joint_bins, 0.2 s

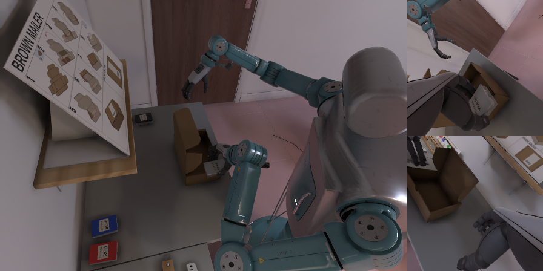R joints 71 51 -34 82 80 -85 -26, 589 -341 163, -4 -4 -100, 70 71 -5, 74, tips 15 3 124, 21 92 125, 4 92 125. L joints 67 16 -64 124 36 -92 18, 441 -20 109, 26 15 -96, -48 88 1, 48, tips 15 -15 124, 21 -78 125, 4 -79 125. Torso joints 220. Base. Camera 446 498 822, 7 -67 -73, -98 -20 9

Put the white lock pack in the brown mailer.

128 128 128 128 128 128 128 198 128 128 128 128 128 128 128 128 128 136 102 124 91 123 136 123 88 128 128 128 128 128 128 128 128 128 128 128 128 128
